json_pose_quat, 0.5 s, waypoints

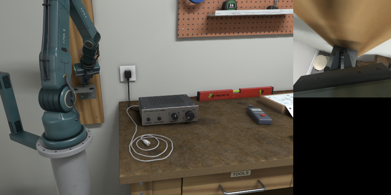R 332 221 1007, 30 57 -76, 89 -46 1, 10. Camera -396 -538 1271, 82 46 -34, 48 -88 -3
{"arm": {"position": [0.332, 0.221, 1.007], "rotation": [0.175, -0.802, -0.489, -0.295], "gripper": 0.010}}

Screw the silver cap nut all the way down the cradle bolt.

{"arm": {"position": [0.332, 0.222, 1.006], "rotation": [0.097, -0.902, -0.265, -0.328], "gripper": 0.007}}
